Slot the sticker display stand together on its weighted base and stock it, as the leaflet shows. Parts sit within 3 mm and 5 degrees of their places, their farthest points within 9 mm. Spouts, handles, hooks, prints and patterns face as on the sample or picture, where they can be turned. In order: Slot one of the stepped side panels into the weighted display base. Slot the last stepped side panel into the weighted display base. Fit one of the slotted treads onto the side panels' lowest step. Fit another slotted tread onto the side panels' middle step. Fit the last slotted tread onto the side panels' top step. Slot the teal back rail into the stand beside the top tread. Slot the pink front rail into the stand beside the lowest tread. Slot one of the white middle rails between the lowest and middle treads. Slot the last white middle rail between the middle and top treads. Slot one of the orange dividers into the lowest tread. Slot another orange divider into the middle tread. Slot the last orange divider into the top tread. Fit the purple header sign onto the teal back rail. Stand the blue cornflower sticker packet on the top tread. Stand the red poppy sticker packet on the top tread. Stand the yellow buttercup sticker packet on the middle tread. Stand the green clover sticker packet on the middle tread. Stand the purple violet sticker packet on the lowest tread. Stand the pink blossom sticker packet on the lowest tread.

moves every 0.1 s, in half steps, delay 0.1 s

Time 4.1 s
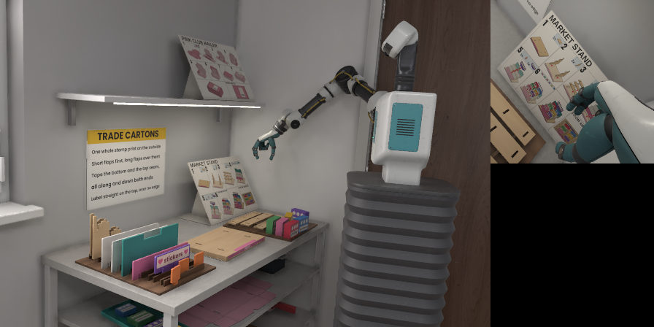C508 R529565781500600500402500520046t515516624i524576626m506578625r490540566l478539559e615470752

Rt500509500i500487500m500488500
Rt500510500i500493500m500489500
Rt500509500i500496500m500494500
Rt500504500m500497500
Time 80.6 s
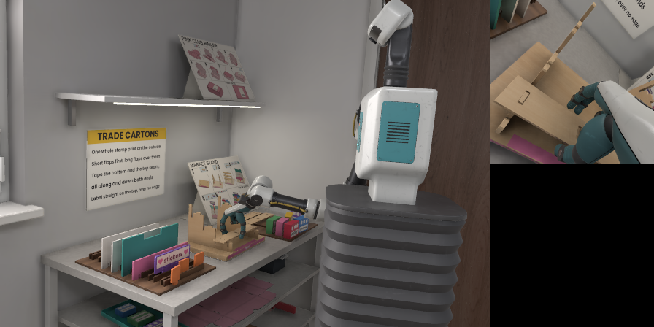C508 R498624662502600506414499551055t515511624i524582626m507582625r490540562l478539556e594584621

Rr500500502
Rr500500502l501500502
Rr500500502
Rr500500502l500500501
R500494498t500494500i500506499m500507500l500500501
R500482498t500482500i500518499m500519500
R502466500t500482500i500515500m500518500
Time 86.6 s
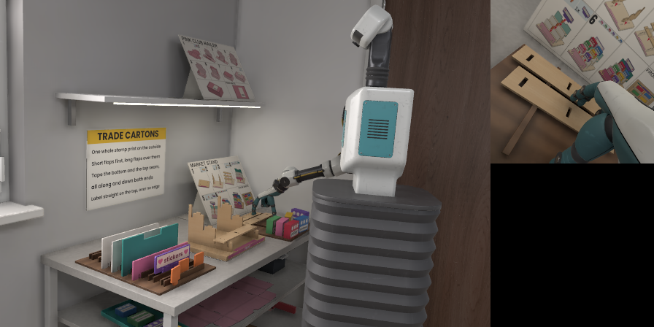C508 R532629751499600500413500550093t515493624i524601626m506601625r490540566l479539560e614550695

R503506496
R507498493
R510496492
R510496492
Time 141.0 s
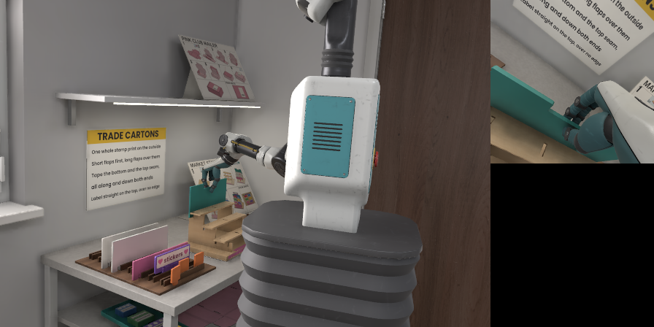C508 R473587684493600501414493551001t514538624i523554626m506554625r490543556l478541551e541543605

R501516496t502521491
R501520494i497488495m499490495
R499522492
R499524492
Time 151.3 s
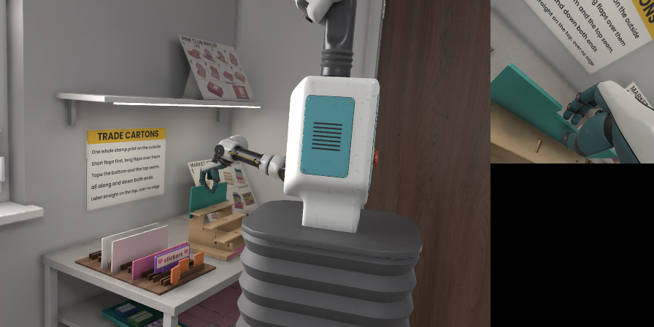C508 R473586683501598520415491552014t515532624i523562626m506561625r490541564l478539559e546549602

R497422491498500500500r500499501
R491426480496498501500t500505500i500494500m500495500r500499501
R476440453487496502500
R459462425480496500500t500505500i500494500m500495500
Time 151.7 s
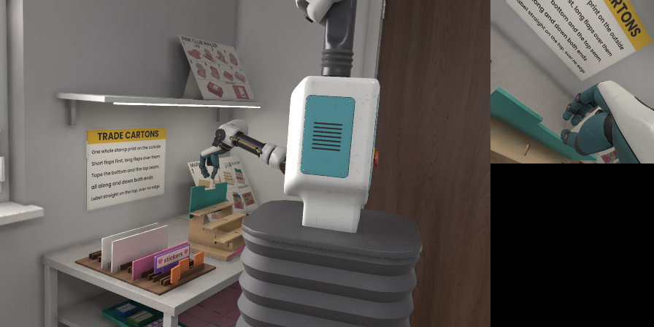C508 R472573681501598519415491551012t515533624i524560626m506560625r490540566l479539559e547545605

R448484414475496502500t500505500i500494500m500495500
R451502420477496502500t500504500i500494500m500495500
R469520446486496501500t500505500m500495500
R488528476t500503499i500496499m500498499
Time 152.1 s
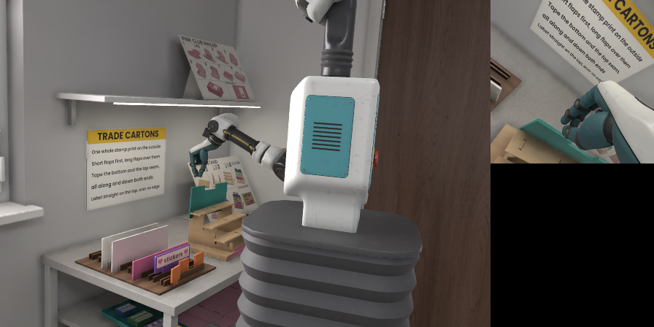C508 R462570664500600502413499549000t515540624i524552626m506552625r490540566l479539559e542547603

R499520492498500500500t501510497i499495498m500495498r500500499l500500499
Rt502515494i498492496m500493496r500500497l500500497
Rt501509497i498496498m500496498l501500497
Rt500503499i499499499m500499499r500500497
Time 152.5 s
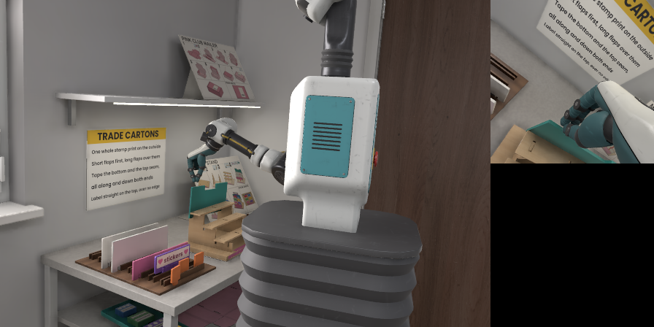C508 R461574662500600501413500549000t515543624i524549625m507550625r490540564l479539558e541549601

R501498496r500500497l501501498
R500504498l500500498
R500510498r500501498l500501498
R500514498l500500499
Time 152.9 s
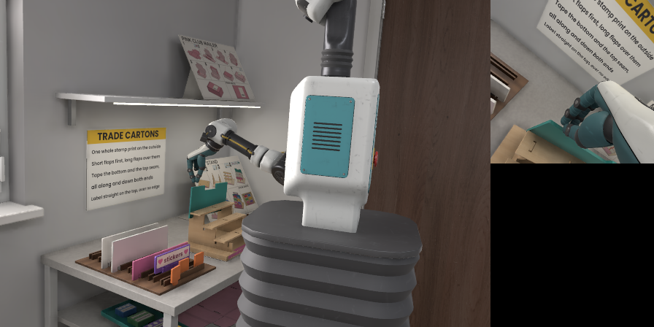C508 R461575662500600501413500549000t515543624i524551625m507551625r490540561l479540555e541549601

R501514496r500501500
R501514496m499499500
R501512496l500500501
R500512498
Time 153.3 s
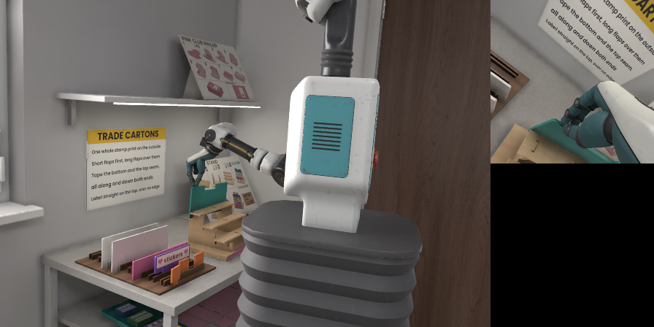C508 R461578662500600501413499549000t515543624i524551625m506551625r490541560l479540554e541550600

R502514498t501503499m500499500
R503518496498500500500t502513495i498493498m500495498
R502516498t503523490i497488496m499490495r500500499l501500499
R500510498t503527487i496486494m499489494r500501498l501501498
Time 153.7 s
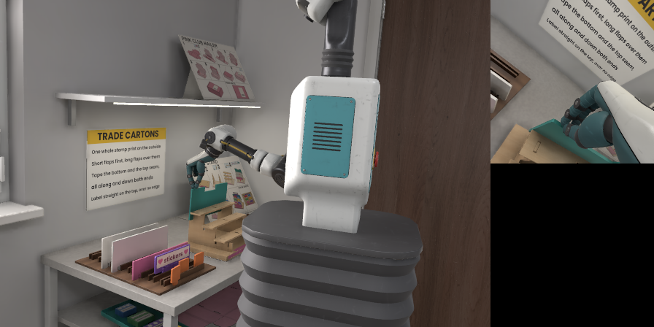C508 R461580662499600500413499549000t515543624i524550625m506549624r490541560l478540555e541551600

Rr500501497
R501496494t503522489i496488494l500501498
R503496496t502518491i497489494m499492495r500501498
R501496496t502517492i496489495m498492496
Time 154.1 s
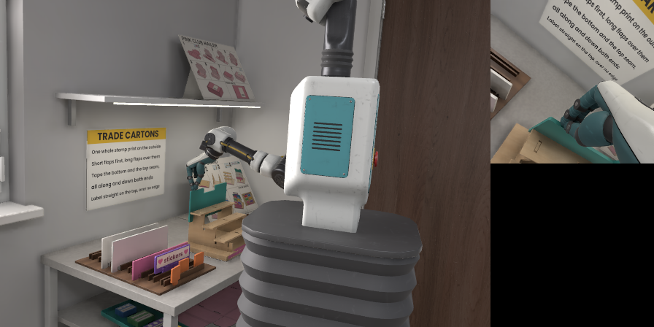C508 R461581662500600500413500549000t516547623i525550625m507548624r490542558l479541552e541551599

R499496494t502519491i495488495m498491495
R501492496t503522489i495486494m499490494l500500499
R502488498
R502488500t504521489r499500499
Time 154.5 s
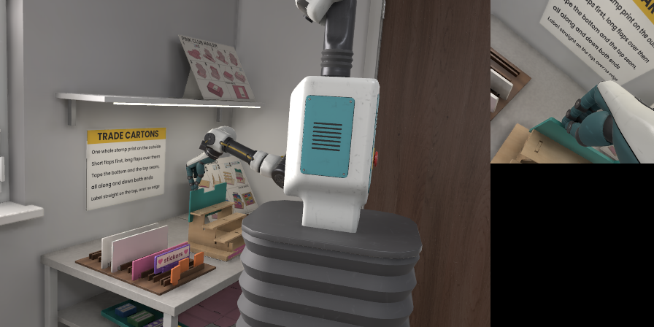C508 R461581662500600500413500549000t514548622i522552626m504548624r490543557l478541552e541551599

R502492498t503518491i501484493m499492495
Rt502517492i501484494
Rt502518491
Rt503520490i495487494m500491495
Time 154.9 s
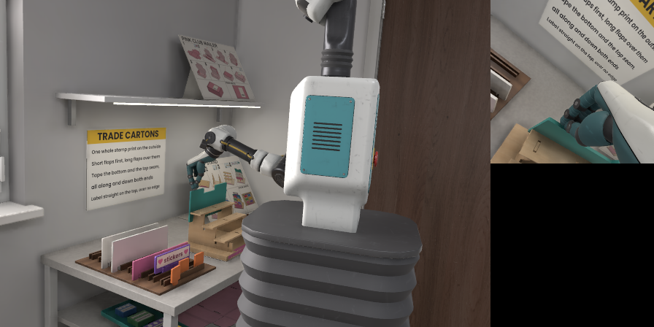C508 R461580662500600500413500549000t515548622i524551626m505547623r490543556l478541551e541551600

Rt503517492i497487494m500493496r500501499l500501499
Rt501509495i499492496m501497498r500501498l500501498
R499488494t500500499i500497499m501501501r500501498
R496472487t499496500i499500500m501503501r500501500l501500500
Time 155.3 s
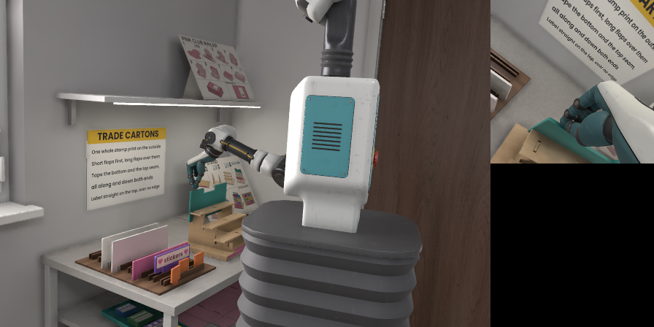C508 R461580662500600500413500549000t515548622i525551625m505548624r490543555l478542550e541551600

R493456481m500502501r500499502l501499502
R493446472m500502501r500498504l501498504
R488464451t499497500i500499500m499503501
R480502421500502500500t499492501i501504501m499508502r500499504l501499503
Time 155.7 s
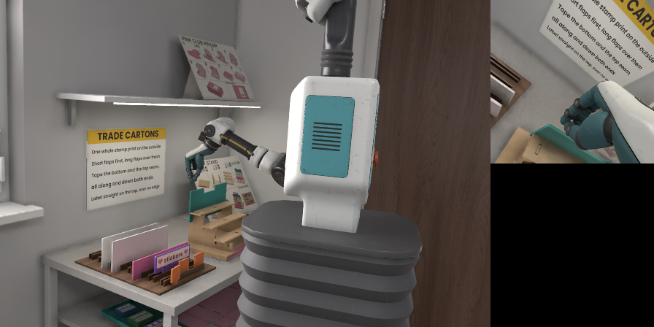C508 R460573659500600500413500549000t516546622i525552626m505549624r490542557l478541552e541550600

R473534402t499486501i501508500m499512502r500499503l500499502
R472546395500502500500t499487501i500510500m500511501r500497504l500499506
R472550397500502500500t500492501m501506500r500498504
R473554402500504500500t500497501i499504500
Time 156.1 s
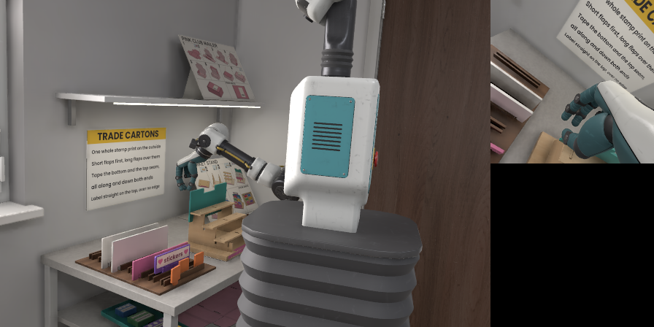C508 R454579638499600501414499550013t514533623i525560626m504561626r490539562l478539557e541560593

R473558404i499501500m501501500r500500502
R474564406500502500500m501500500r500501501
R474568410500502500500t500501501i500499500r500501501
R475570412r500501501
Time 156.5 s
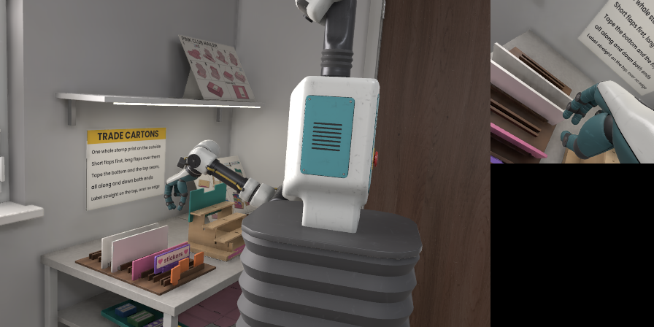C508 R449591621499600501415499552016t514531624i524563626m505562626r490539565l478539559e537572575

R477572415500502500500i499499499
R478572417
R483564434500502500500
R491548462
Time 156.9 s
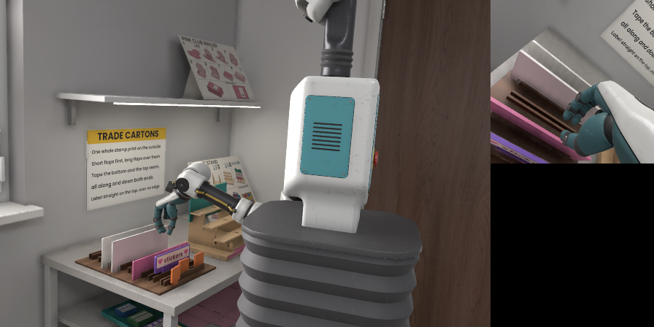C508 R444606603499600500415499553015t515532624i523561625m506562626r490540566l478539559e533580556

R497532483
hold
hold
hold
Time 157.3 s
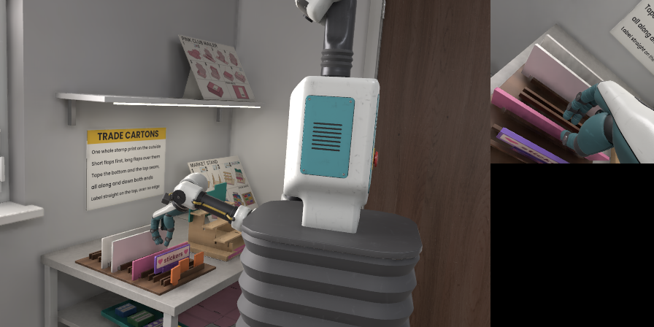C508 R443614599500600500416499554015t515532624i523561625m506562626r490540566l478539559e533582550

R500496498
hold
hold
R500498500
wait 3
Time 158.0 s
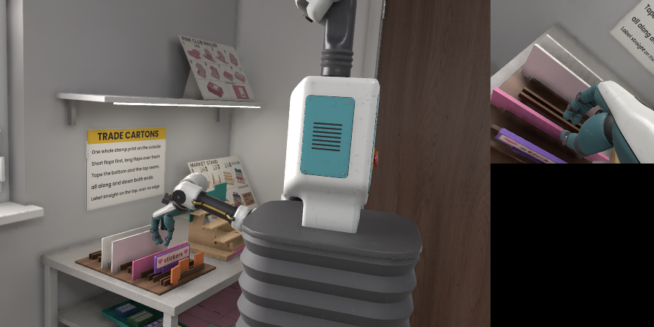C508 R443614599499600500416499554015t515532624i523561625m506562626r490540566l478539560e533582550

R500510498
R500524500500502500500
R500536500
R500536498
R500530498
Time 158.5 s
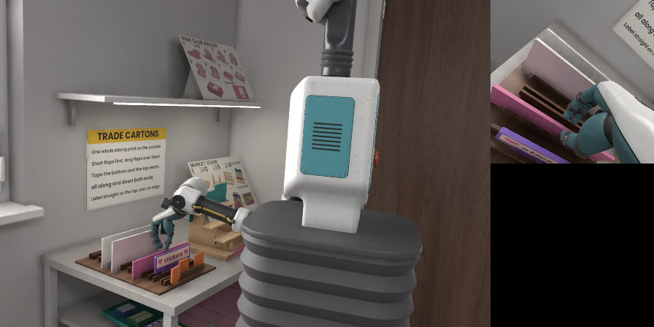C508 R443618599499600500416499555015t515532624i523561625m506562626r490540566l478539560e533582550

R500520498
R500508498502500502500
hold
hold
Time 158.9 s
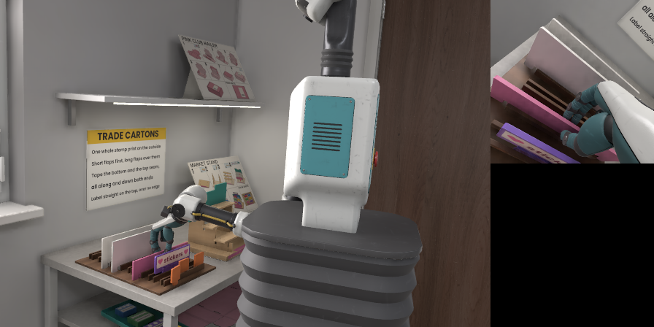C508 R442624599499600500416499555015t515532624i523561625m506562626r490540566l478539560e534582549

Rt500505500i500496500m500494500
hold
Rt500505500i500496500m500494499
Rt500505500i500495500m500494499
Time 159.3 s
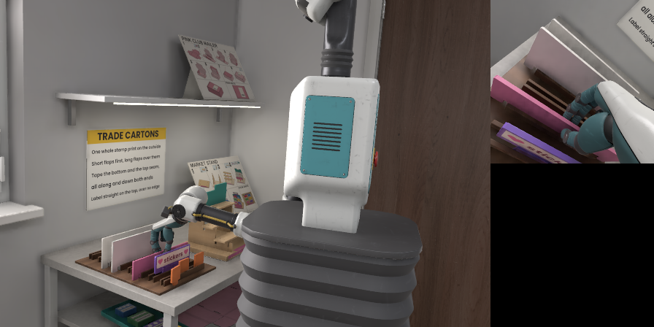C508 R442624599499600501416498555008t515535625i523558625m506558626r490540566l478539560e534582549

Rt500505500m500495500
Rt500500499i500495500m501500500
Rt501506498i500498499m500498498
Rt502513496i499496498m500495497r500500498l501500498
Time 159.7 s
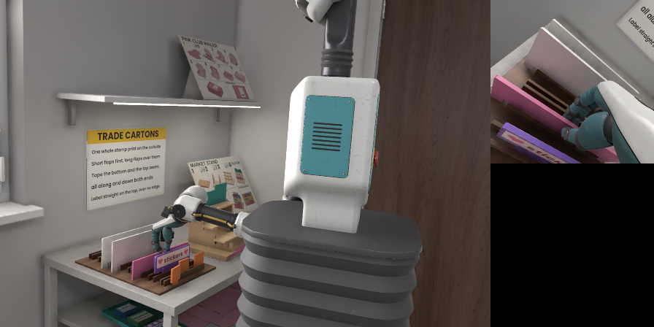C508 R442624599499600501416498555003t515536625i524555626m506555626r490540566l478539560e534582549

Rt502520493i498494497m499492496r500500497
Ri498492497m499491496r500500497l501500497
Rr500500497
Rr500500497l501500498
